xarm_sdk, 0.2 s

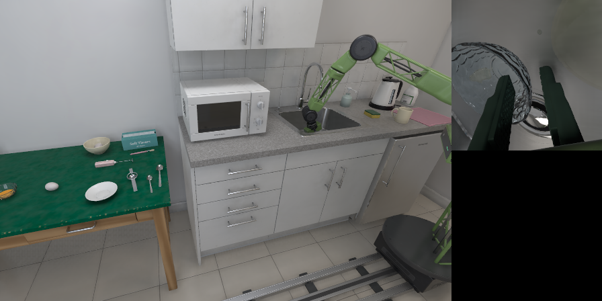R 829 18 760, -25 -33 -91, 56 72 -42, 28. Base. Camera 507 1579 1519, 51 -70 -50, -81 -59 1
arm.set_servo_cartesian([829.3, 18.4, 760.3, -155.4, 0.2, 142.4])
arm.set_gripper_position(229)
base.move(0.0, 0.0, 0.0)

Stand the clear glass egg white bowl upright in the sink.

arm.set_servo_cartesian([831.7, 22.7, 772.1, -155.4, 0.2, 142.4])
base.move(0.2, 0.1, 0.0)
